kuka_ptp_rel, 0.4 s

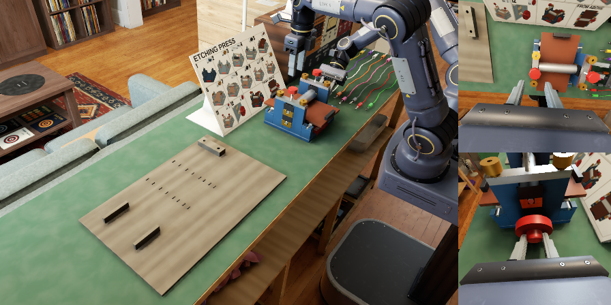R joints 21 51 24 95 18 41 -109, 500 -50 46, -1 77 -63, 100 1 0, 31. L joints -5 25 11 79 -24 83 20, 495 192 251, 0 0 -100, 0 -100 0, 41. Torso joints 529. Base. Camera -20 1146 773, 49 -59 -64, -76 -64 1

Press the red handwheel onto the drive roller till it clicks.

R: PTP_REL {A1 -0.92, A2 0.40, A3 0.09, A4 -0.02, A5 0.08, A6 -0.80, A7 0.62}
R: GRIP(0.0)
